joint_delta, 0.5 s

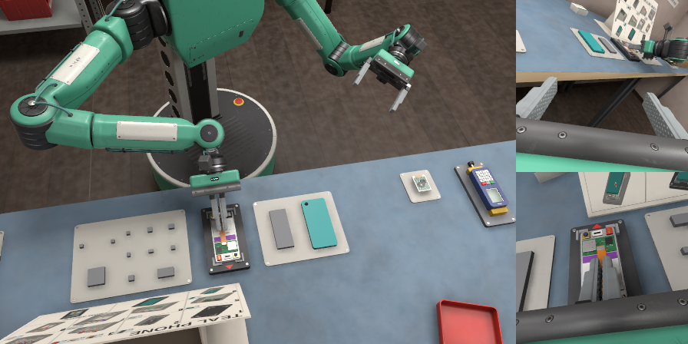R joints 98 58 -103 116 -147 80 93, 670 -358 858, 76 -37 -54, -44 -90 0, 3. L joints 32 22 0 108 -92 78 -15, 615 177 914, 36 -92 -19, -85 -40 34, 110. Torso joints 433. Base. Camera 1087 -582 1755, -45 35 -82, 60 80 2

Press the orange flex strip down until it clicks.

R504501504499515502491503 L501500500500500500501500 B500500500
